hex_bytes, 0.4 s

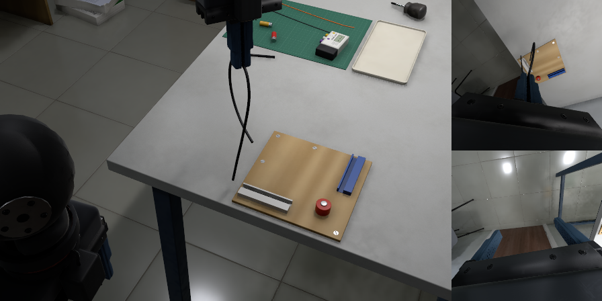R -154 487 252, 0 100 0, 34 0 94, 110. L 20 464 652, 4 99 -13, 93 0 36, 3. Camera 1482, 0 71 70, 100 0 0

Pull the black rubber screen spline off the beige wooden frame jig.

8008018008008008000006DCBBA77F86B7FDB83FFF
